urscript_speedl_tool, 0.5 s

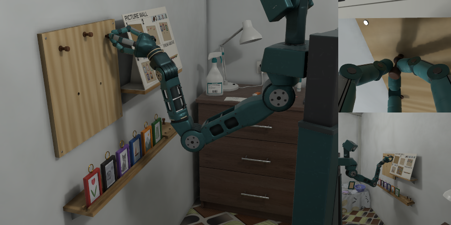R -211 187 1451, -93 -32 17, -36 75 -56, 9, tips 0 -12 152, 11 6 151, -12 7 151. Base. Camera 1473, -1 32 95, 100 4 0

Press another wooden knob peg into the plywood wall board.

speedl(in_tool([0.002, 0.003, 0.007, -0.09, 0.26, 0.00]), a=5)
rq_move(255)
set_thumb([0.000, 0.000, 0.000])
set_index([0.000, 0.000, 0.000])
set_middle([0.000, 0.000, -0.002])
set_base([0.000, 0.000, 0.000])
